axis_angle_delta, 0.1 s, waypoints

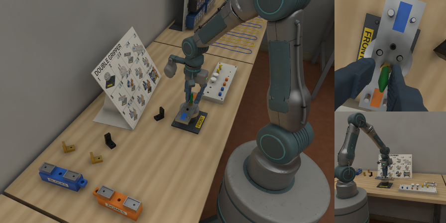R 436 -118 974, 0 0 -100, 98 22 0, 23. Base. Camera 10 661 1695, 42 -61 -67, -81 -59 3

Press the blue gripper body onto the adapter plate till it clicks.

position: 0.0 0.0 2.0; rotation: -0.29 -0.95 0.09 0.3; gripper: 5.5
base: 0.0 0.0 0.0
